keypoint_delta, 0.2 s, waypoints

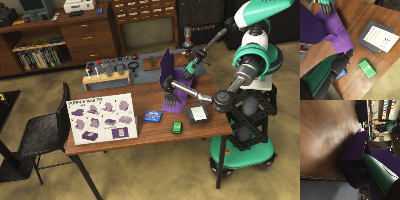R 140 1247 1599, -58 79 20, -31 2 -95, 9, tips 11 35 123, 20 60 124, 5 59 124, -12 58 121, -27 60 109. L 0 1120 1113, -14 86 -48, -15 -50 -85, 0, tips 64 -96 80, 23 -81 105, 5 -84 111, -13 -79 106, -32 -69 91. Base. Camera 2069, -8 67 73, 99 12 0

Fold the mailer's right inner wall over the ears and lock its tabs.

R498518502501502493507502511t506520493i501491497m500498499r500499500l500500500 L497501501501500500501500500i500500501m500499500r499499501 B500500500
